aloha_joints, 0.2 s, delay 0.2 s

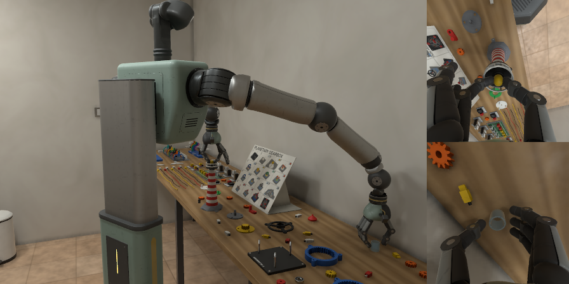R joints 71 51 -123 38 -47 26 -33, 501 -630 37, -1 0 -100, -57 82 0, 43, tips 0 -31 145, 23 29 146, 0 30 147, -23 29 146. L joints 104 29 -117 106 -67 6 112, 498 139 242, 0 0 -100, -59 81 0, 12, tips 0 16 144, 23 -77 145, 0 -13 146, -23 -78 145. Torso joints 843. Base. Camera -830 -944 602, 77 62 -15, 63 -78 -1
[1.808, 0.503, -2.043, 1.857, -1.172, 0.101, 1.951, 0.09, 0.000, 0.016, 0.144, 0.023, -0.077, 0.145, 0.000, -0.013, 0.146, -0.023, -0.078, 0.145, 1.231, 0.882, -2.150, 0.668, -0.815, 0.454, -0.573, 0.34, 0.000, -0.031, 0.145, 0.023, 0.029, 0.146, 0.000, 0.030, 0.147, -0.023, 0.029, 0.146, 0.843, 0.000, 0.000, 0.000]

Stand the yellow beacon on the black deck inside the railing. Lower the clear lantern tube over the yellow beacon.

[1.807, 0.502, -2.044, 1.855, -1.172, 0.101, 1.950, 0.08, 0.000, 0.017, 0.144, 0.023, -0.077, 0.145, 0.000, -0.014, 0.146, -0.023, -0.078, 0.145, 1.220, 0.866, -2.158, 0.632, -0.809, 0.477, -0.577, 0.23, 0.000, -0.023, 0.145, 0.023, 0.021, 0.146, 0.000, 0.021, 0.147, -0.023, 0.021, 0.146, 0.843, 0.000, 0.000, 0.000]
